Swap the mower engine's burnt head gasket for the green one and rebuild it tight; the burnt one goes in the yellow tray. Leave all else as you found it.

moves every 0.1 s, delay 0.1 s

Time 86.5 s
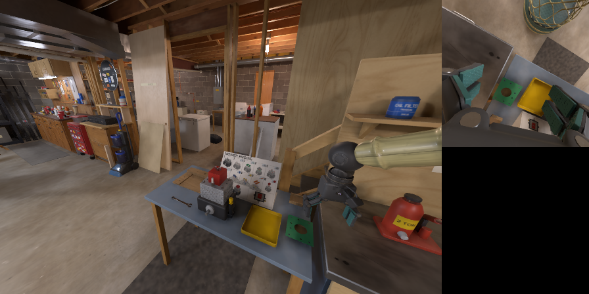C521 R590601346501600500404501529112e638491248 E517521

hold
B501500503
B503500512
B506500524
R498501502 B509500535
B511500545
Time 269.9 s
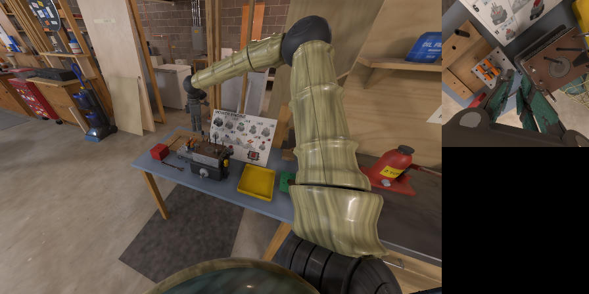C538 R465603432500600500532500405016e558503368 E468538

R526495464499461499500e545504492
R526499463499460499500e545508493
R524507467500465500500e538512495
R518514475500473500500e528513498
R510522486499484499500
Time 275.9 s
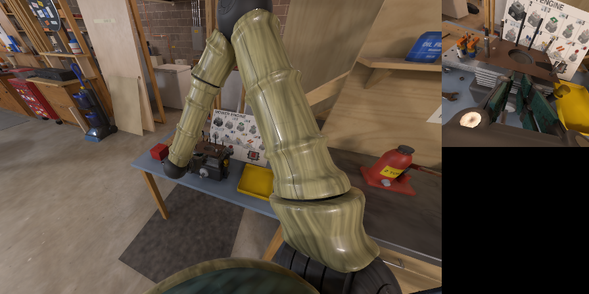C538 R475627390531552579593500463016e511490353 E468538

R500494500e505498500
R500495500
R500495500
hold
hold
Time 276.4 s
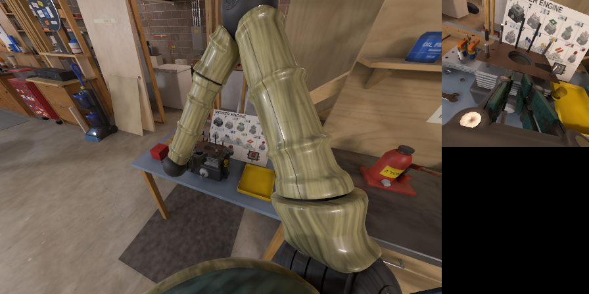C538 R475625390531553579593500463016e514489353 E468538

hold
R499501499
R498503498500500500540
R494498494496500501540
R491491493490500504540
R488482499482501508526e554488501
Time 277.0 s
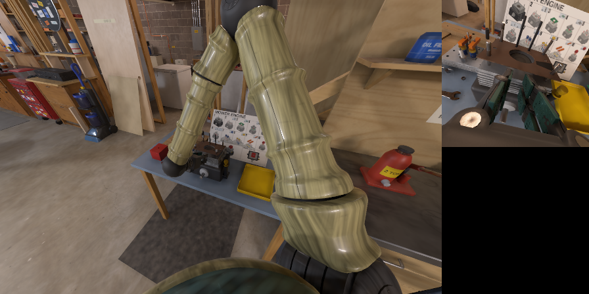C538 R474625389531555578593500463032e515488352 E468538

R486475506475501511500e576493506
R485473512471500512500e582503510
R487475516470499513500e578516515
R495481527471499513500e572530522
R504488539473500512500e564542526
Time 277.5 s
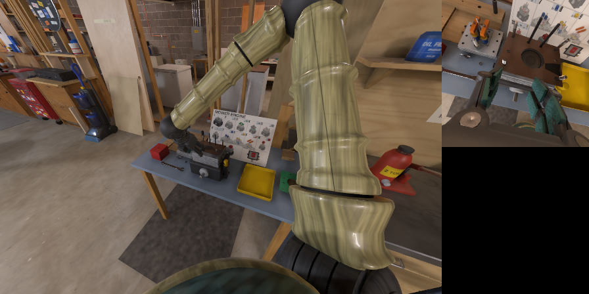C538 R466613393518588545593500462058e550488356 E468538

R510494546473500512500e553550527
R511498546475500511500e540550525
R507510530484500507500
R502524511
R499519500
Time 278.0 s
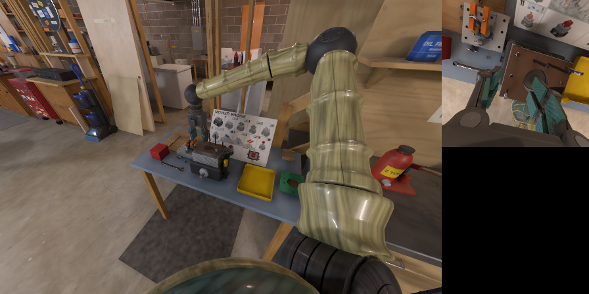C538 R470609413501600503592500462058e574510369 E468538

R499506498501500500500
hold
hold
hold
hold
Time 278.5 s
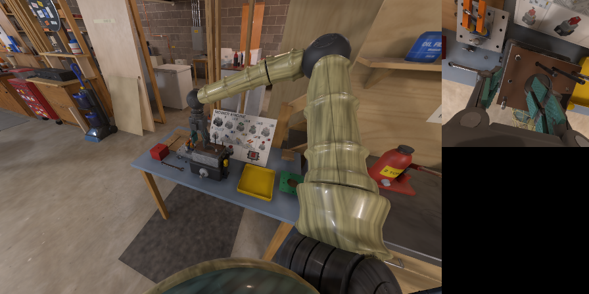C538 R470616414500600501593501462058e573512370 E468538

R499499499
R499499499
hold
hold
R499505500
R499511500
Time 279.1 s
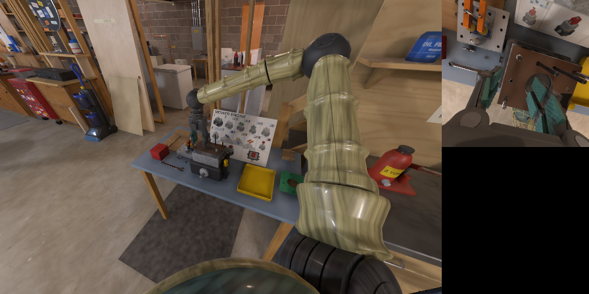C538 R470615414500600501593501462058e573512370 E468538

R500514500
R500513499
R500507499
hold
hold
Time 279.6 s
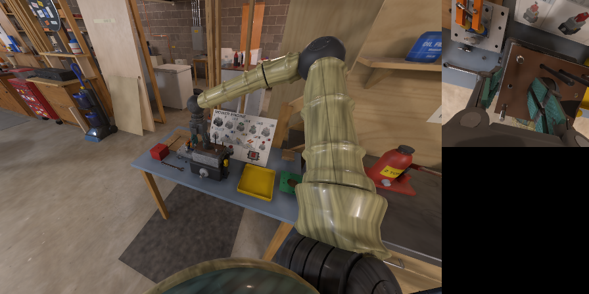C538 R470622414500600501593500462058e571514372 E468538

R500500499500500500460
R500500499500500500460
R499500500500500500460
R499499500500500500490
R499499500500500500490
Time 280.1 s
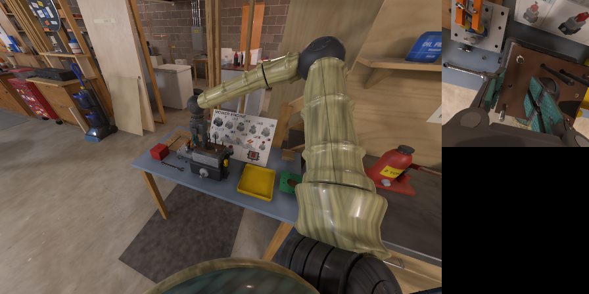C538 R470622414500600501593500462044e571514372 E468538

R499499500500500500490
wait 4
R500499499503500499500
R500498499505500498500
R499497499507500497500
R499498499507500497500e493491496
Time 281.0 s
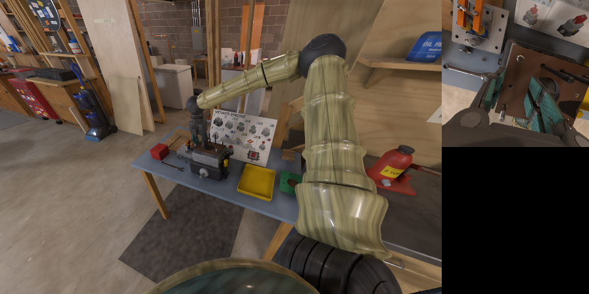C538 R470621414501600505593501462044e570512371 E468538

R500498499507500497500
R500498500507500497500
R499497499507500497500
R499496499506500497500
R500488499
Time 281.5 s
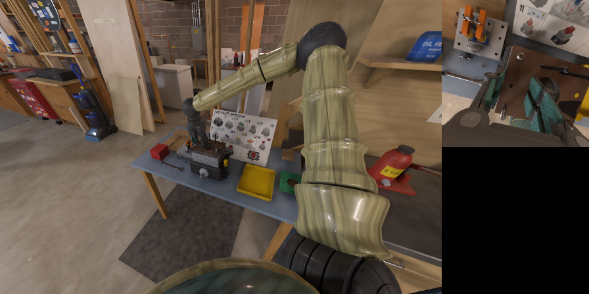C538 R469620414506598517593501462044e566506368 E468538

R500478500
R500467499e509491492
R501460499500501500500e512489490
R508460498500505500500e515487487
R519467495499510500500e520488486
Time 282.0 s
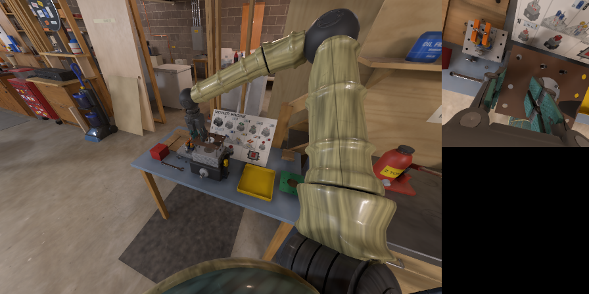C538 R470607414508597521592501462044e569500364 E468538

R536480491498519500500e529491484
R551492488498527501500e538495483
R556502486498529501500e542499483
R556507487498529501500e541503483
R555515487498530501500e539507485
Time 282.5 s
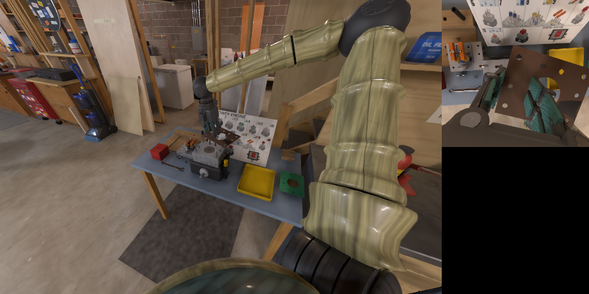C538 R491598409512598515571502430044e586497355 E468538

R553522487498529501500e538510487
R549531488498526501500e533513490
R544538489499524501500e529516493
R541541490499522500500e528519495
R540542489499521500500e527520496
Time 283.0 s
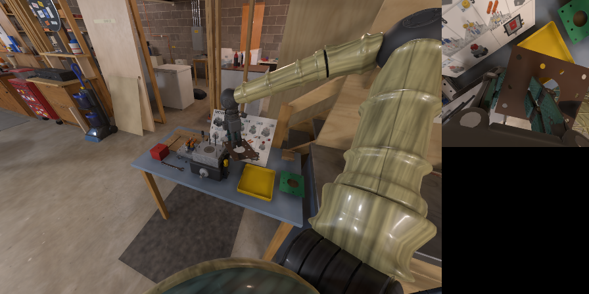C538 R519611403514599506527502404044e607503348 E468538

R540542489500521501500e527520494
R539542490501522501500e526519493
R538542490500521501500e524520493
R538542491500520501500e522520493
R536542491500520501500e519515493
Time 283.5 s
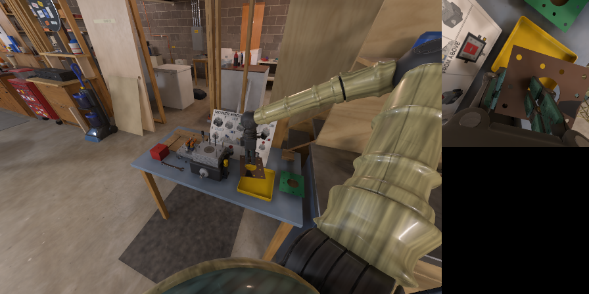C538 R541635398512599500487501401044e622515344 E468538

R532538491501518501500e501497497
R520522494501510500500e492487499
R505505498500503499500
hold
R498498499
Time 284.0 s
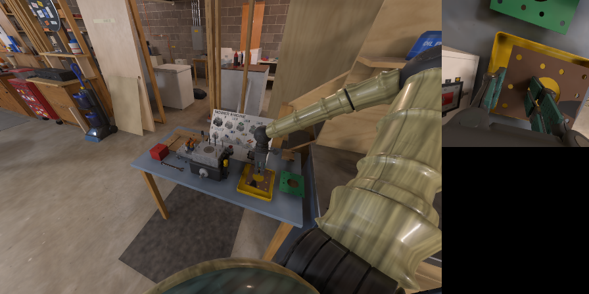C538 R554651394510600498463502407044e624516342 E468538

hold
hold
R501501501
R501500501
hold
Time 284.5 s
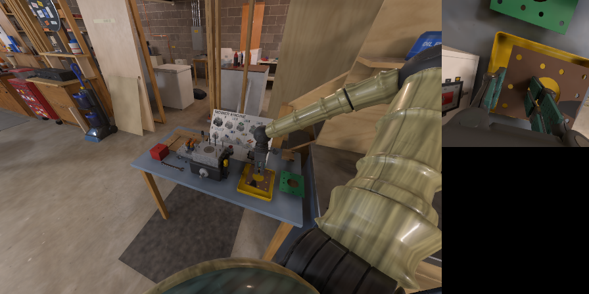C538 R555651395510599498463502407044e624516343 E468538

hold
hold
R499512499e485493509
R499524498e478494516
R499525499
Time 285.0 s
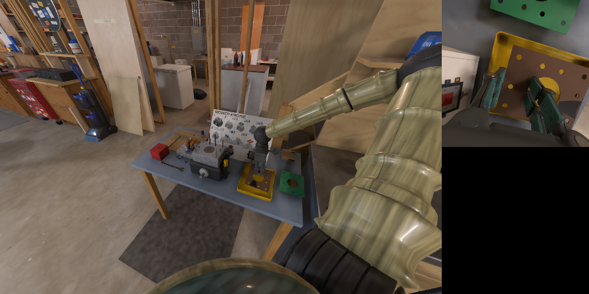C538 R555653395510599498463502407044e621515345 E468538

R499519500
R500511499
hold
hold
R500502499
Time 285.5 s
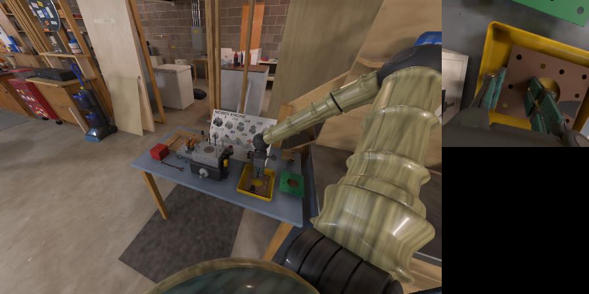C538 R554661395510599497463501407044e618517350 E468538

R500503500500500500500
R500500500
hold
hold
hold
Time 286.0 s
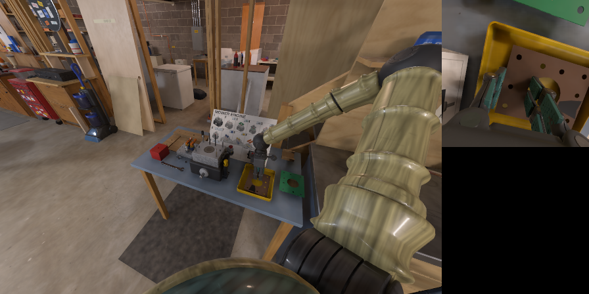C538 R555661395509600497463501407044e618517349 E468538

hold
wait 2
R500500500500500500510
R500500500500500500508
hold
hold
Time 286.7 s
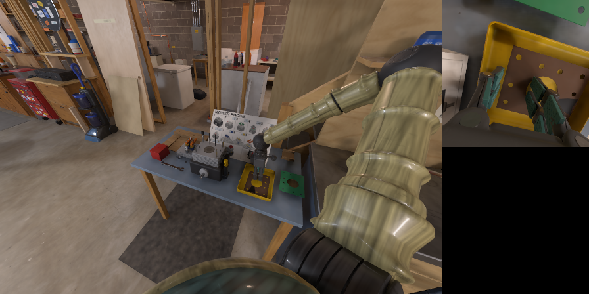C538 R555661395509600497463501407053e618517349 E468538

hold
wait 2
R499500499
R499499498
hold
R499499500
